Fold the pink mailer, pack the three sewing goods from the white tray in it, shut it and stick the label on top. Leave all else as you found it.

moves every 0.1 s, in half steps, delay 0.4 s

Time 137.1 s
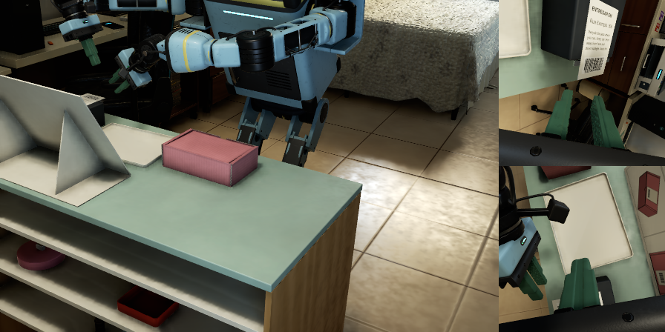C526 R396624664538590478450500413000e378594749 L400646690434565538446424536024e510603641

hold
hold
hold
hold
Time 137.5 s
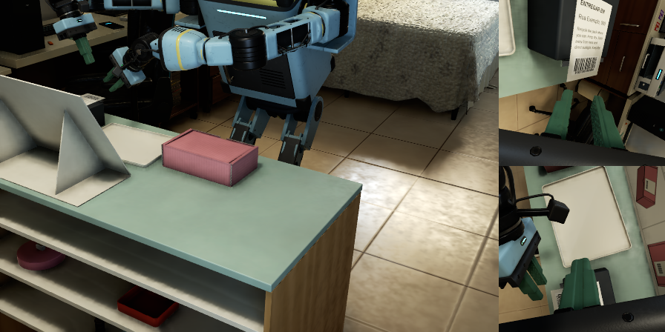C526 R392624666538590478450500413000e373594752 L397647692434565538446424536024e505603644

hold
L503510493508498512500
L502520489517494522500
L506526484519492526500
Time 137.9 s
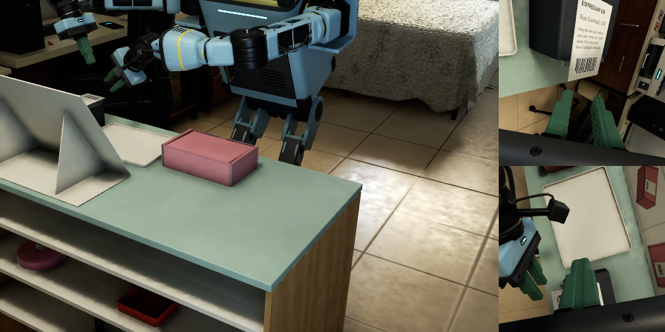C526 R392624666538590478450500413000e374594752 L397646692434565538446424536024e505603644

L506522487519494526500
L501522494520496527500
L497522502519498528500
L493522507516498528500
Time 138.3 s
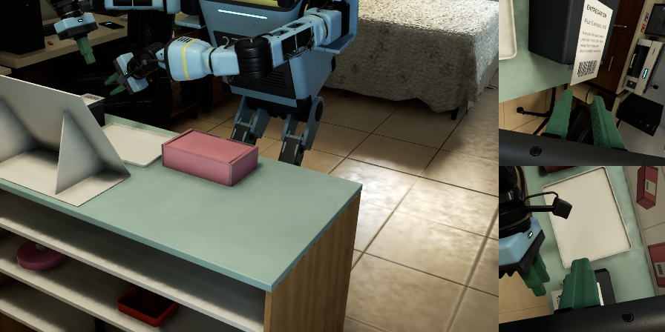C526 R392624666538590478450500413000e374594752 L398649690429558540451418531024e509608641

L489520509515500526500
L480516513513500523500
L471510517508500519500
L461506524504500514500
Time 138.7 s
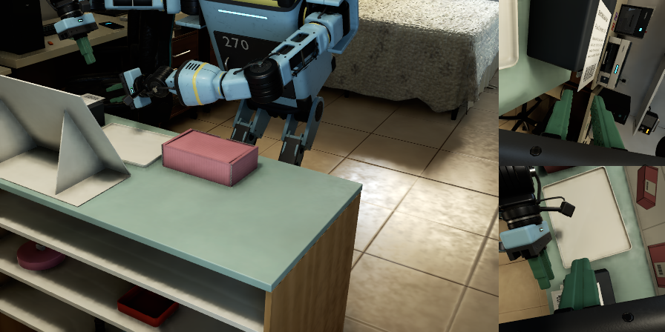C526 R392624666538590478450500413000e374594752 L398654689417533544470406516024e516623640

L453504527504500509500
L463500520
hold
hold
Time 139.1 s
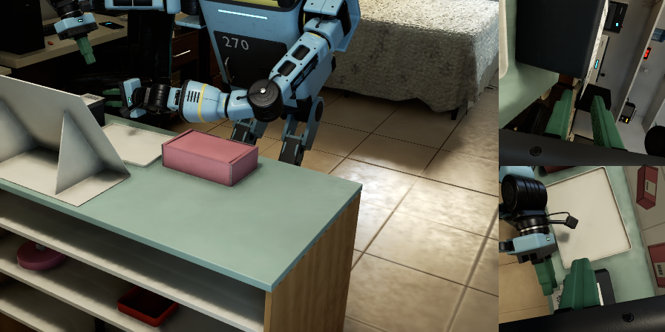C526 R393624666538590478450500413000e374594752 L393658691413517546485401508024e518642653

L502500499500500500476
hold
hold
hold
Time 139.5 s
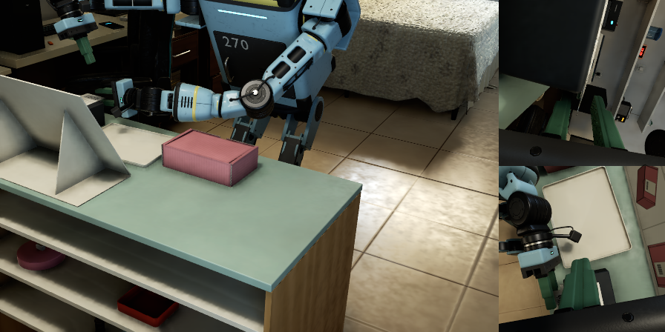C526 R392624666538590478450500413000e374594752 L387658695412514546487401506024e512645664

hold
hold
hold
L500492500501500502500
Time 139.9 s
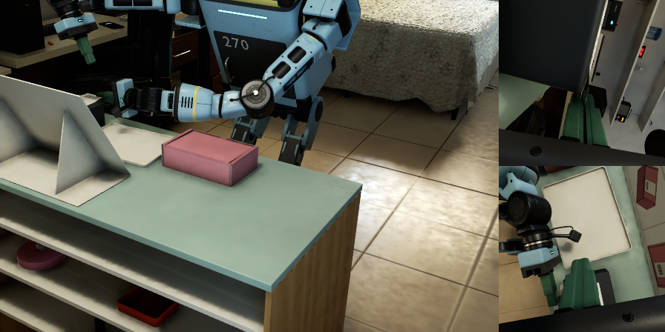C526 R392624666538590478450500413000e374594752 L387658694412514546488401506001e512645663

L500482500
L500464500501500504500
L500446500
L507432496501500502500e502458448
L516428492e507442431
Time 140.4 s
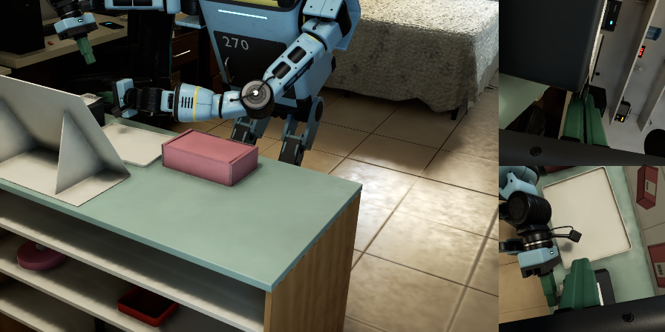C526 R392624666538590478450500413000e374594752 L387658694412513546488401506000e512645664

L543450474
L572478457
L588496444
L593498441500502500500
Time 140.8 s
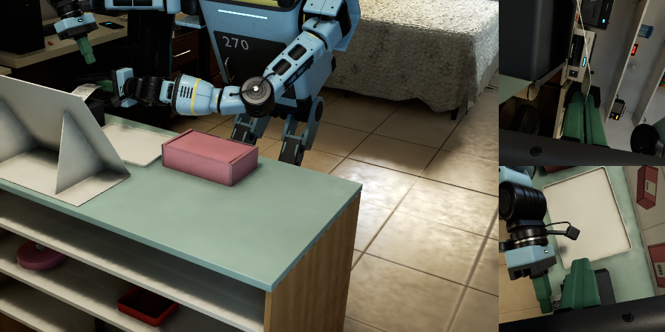C526 R392624666538590478450500413000e374594752 L388646694412511546491401505000e512640657

L591500442500504500500
L591500442e597522469
L591500442e597520476
L591500442501502502500e597522484
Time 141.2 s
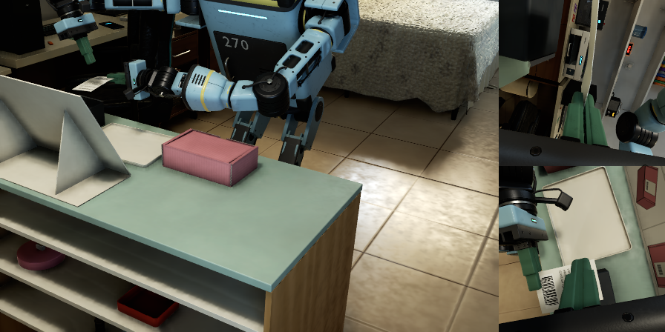C526 R392624666538590478450500413000e374594752 L398639688412511546491401505000e524634641

L591502442
R502500499 L590500440500504500500
R527510482 L590500440
R561526457 L591500442
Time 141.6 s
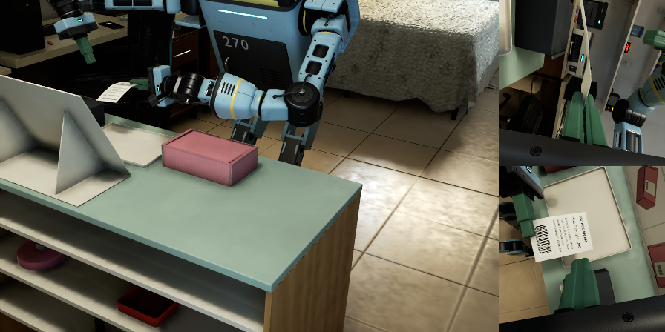C526 R392624666538590478450499413000e374593752 L421639673412511547491401505000e545637633

R584534442 L592500439501502502500
R587534440e516510437 L591502437e583498512
R586534441e519508435 L590502440500504500500
R586534441e522508432 L590500440
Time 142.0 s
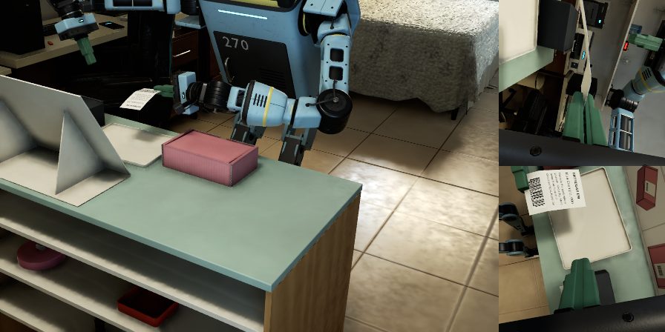C526 R394625665538590478450499414000e374594751 L440639660413511548491401505000e565640631

R588536441 L589506439
R587534440 L586512438501502502500
R587534440500500500500 L583520437
R586534441 L579528435500502500500
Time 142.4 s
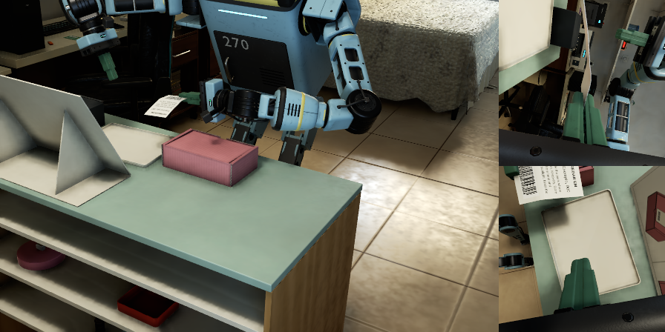C526 R410631653538590478450500413000e377597737 L458639649413511549491401505000e584640633

R586532441 L578534434500502500500
R586534441e554510430 L576536433e526490507
R587534440e558508432 L554526452
R586532441e563510436 L523508480500502500500
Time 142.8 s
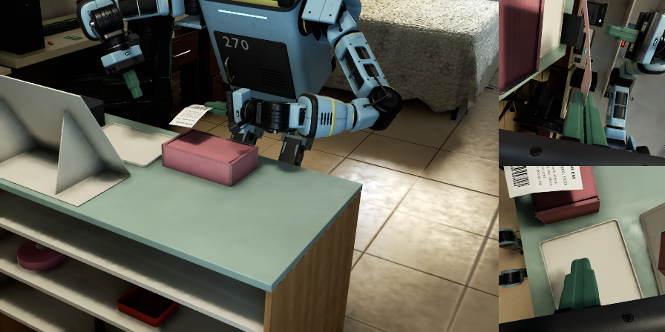C526 R429639640538590478450500413000e384600721 L477641636414510550491401505000e597638637

R584534442e572514435 L503502498
R584534442e577512439
R562524459
R527508482
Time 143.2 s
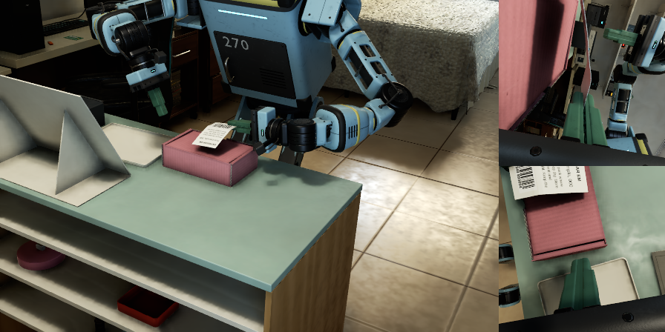C526 R451647625538590479450500413000e396603705 L494648621414510551491401506000e603636639

hold
hold
hold
hold
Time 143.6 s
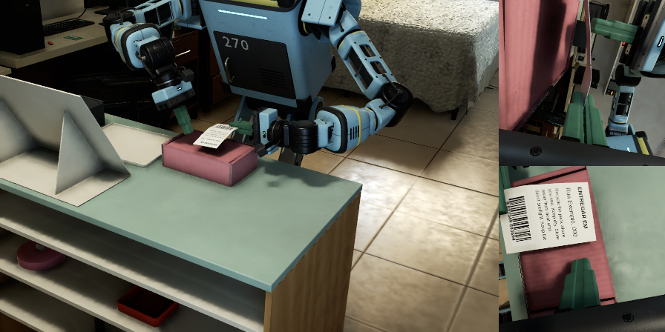C526 R467654614538590479450500413000e411605693 L495649621415510552491401506000e603636639

L498514497500494500500
R505500497 L497526495500490500500
R528506477 L497530499
R555510456 L501528502
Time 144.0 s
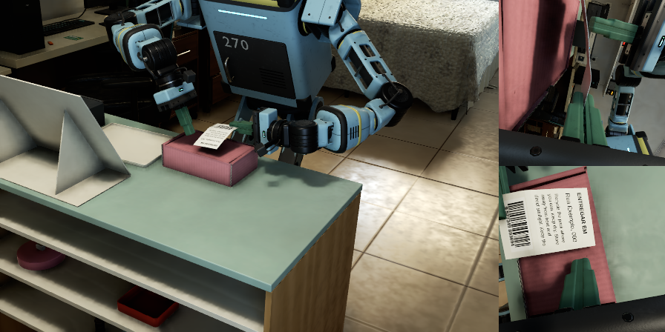C526 R468654614538590478450500413000e411605693 L495648621415511551491401506000e603636639

R572512445 L503526501
R567512449 L503522501
R541520468 L501514504
R514526488 L499504503
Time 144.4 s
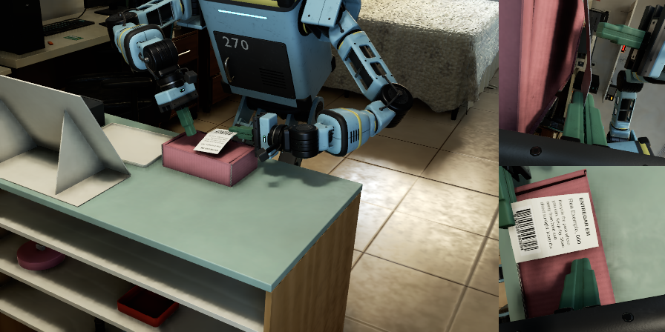C526 R468654613538590478450500413000e414606691 L494652620413511548491401505000e604638641

R499528498
R499524498
R500514500
L501500502500500500512
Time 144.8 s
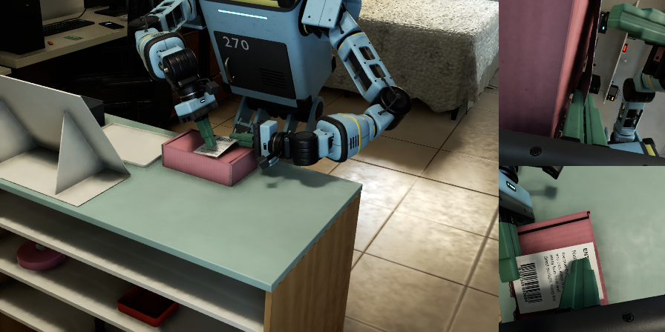C526 R483658602538590479451500413000e432607684 L495657621413510548491401505000e603640642

R499510498 L499496503
L504490499
L529492483
L549498470
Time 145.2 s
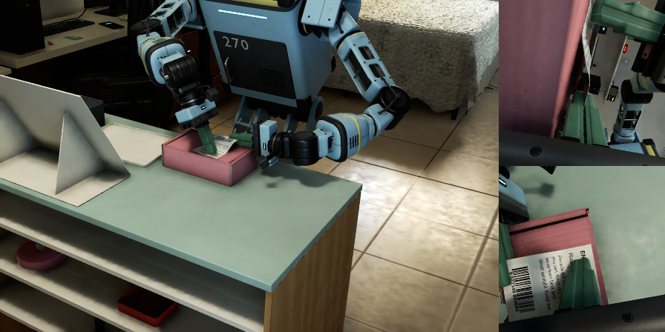C526 R483661602538590478450500413000e432609684 L495657620412511547491401505000e603640642

L539508476
R500510500 L513514491
R503510505498500501500e491498504 L502514499
R506510513497500502517 L499512498502500499500
